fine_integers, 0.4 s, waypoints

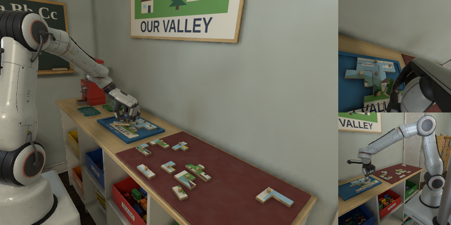R 556 246 60, 0 1 -100, 82 -57 0, 0, tips 25 52 154, 26 79 156, 9 64 90, -15 61 80, -32 60 72. Base. Camera 50 -639 479, 63 70 -33, 75 -65 5
55597,24646,5997,-27808,-14493,-29,0,2470,5162,15396,2616,7936,15623,924,6358,8952,-1467,6099,7952,-3164,5962,7239,0,0,0

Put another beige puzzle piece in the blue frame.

54703,31638,5762,-30363,-7705,111,0,2527,5619,15228,2703,7379,15326,917,6362,8998,-1409,6065,7950,-3103,5959,7236,-12,-2,1
